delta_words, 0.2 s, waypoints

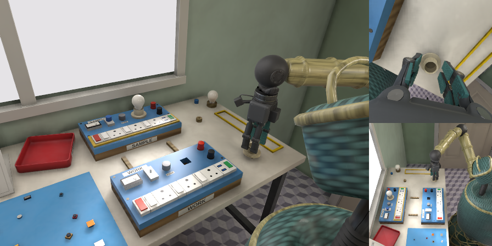R 245 451 652, 0 100 0, 62 0 79, 50. Camera 509, 3 52 85, 100 -5 0

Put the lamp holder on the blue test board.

R down 12
